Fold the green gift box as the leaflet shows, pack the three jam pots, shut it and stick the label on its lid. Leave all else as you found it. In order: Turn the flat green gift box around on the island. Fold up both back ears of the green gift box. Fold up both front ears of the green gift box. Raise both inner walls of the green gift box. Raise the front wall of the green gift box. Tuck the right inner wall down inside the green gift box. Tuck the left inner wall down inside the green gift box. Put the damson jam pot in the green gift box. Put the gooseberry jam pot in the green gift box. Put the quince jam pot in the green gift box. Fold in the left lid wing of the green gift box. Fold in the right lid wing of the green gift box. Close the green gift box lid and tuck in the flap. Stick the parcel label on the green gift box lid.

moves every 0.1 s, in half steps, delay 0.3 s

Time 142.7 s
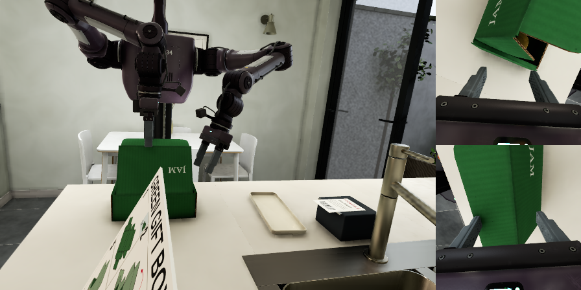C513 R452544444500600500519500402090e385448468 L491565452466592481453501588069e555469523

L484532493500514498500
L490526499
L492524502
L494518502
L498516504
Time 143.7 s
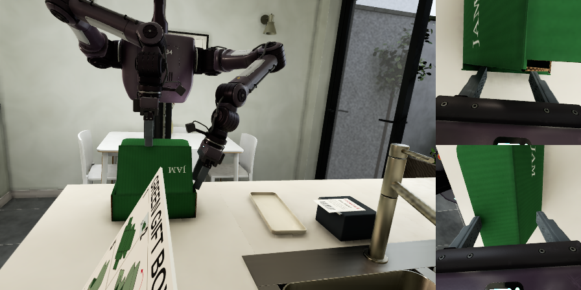C513 R452543445500600500520500402090e385448468 L486574448463592492480501598069e546472510

R498524508518500503500
R498526508518500503500
R496526506516500503489
R496526506510498503500
R496524506
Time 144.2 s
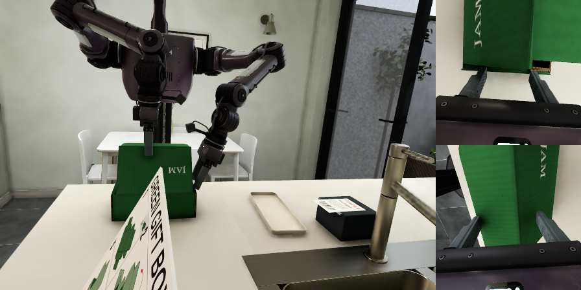C513 R452549446497599515520515403090e390453467 L486574448463592492480501598069e546472510

R496526504494500498500
R496526502484500495492
R496526500474500494500
R498524500467500492500
R498520496463500492500
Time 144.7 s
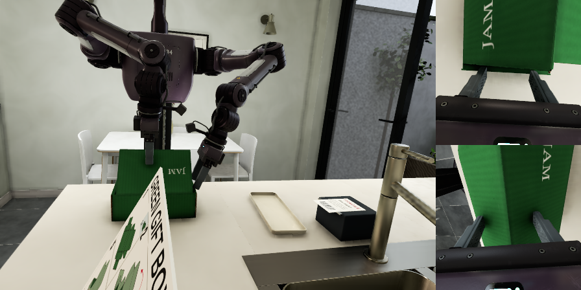C513 R452556448496598518521518404073e393458466 L486574448463592492480501598069e546472510

R500518494463500492491e486496501
R499516490463502492500e494494502
R501514488465500492497
R499508490478500495500
hold
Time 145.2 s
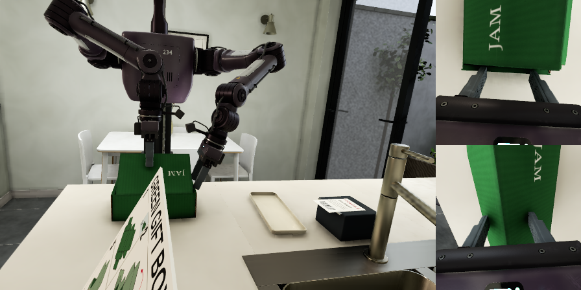C513 R452561448502600491521491403063e386457465 L486574448463592492480501598069e546472510

hold
R500502496496500498500
R498508500490500497500
R496516504482500495503
R496520508484500497500
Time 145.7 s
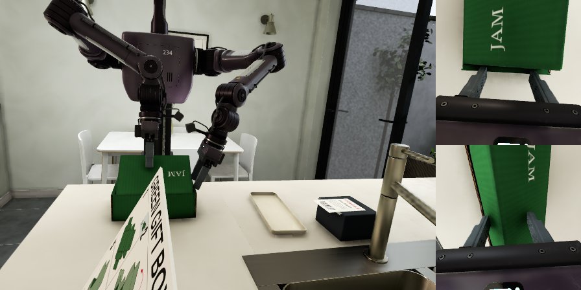C513 R452563447505597475520475405060e385457465 L486574448463592492480501598069e546472510

R497518510
R497512510512500503500
R495506510528500506500
R495504512537500508500
R495508512539500508500e506510498
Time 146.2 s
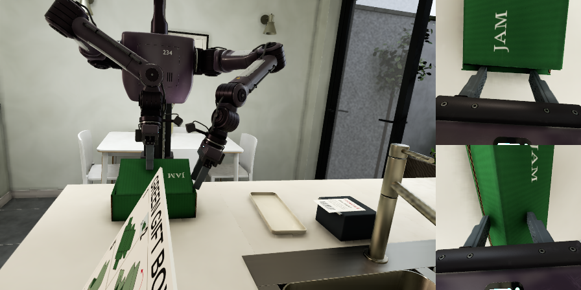C513 R452567449507594467520466408060e386459465 L486574448463592492480501598069e546472510

R495516512534500506500
R495524512528500506500
R494528508520500505500
R496526506512500503500
R496520504506500502500
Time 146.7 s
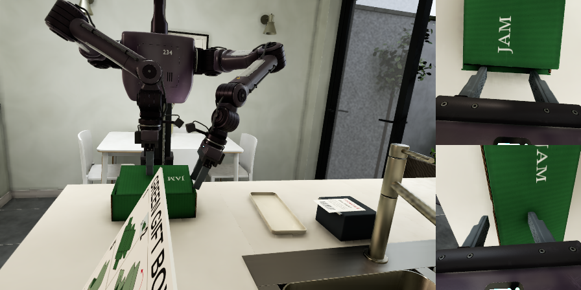C513 R451569452501600496521496402063e386461464 L486574448463592492480501598069e546472510

R496516502
R496510502502500500500
hold
hold
R492468494502500500460 L518478505500496496500
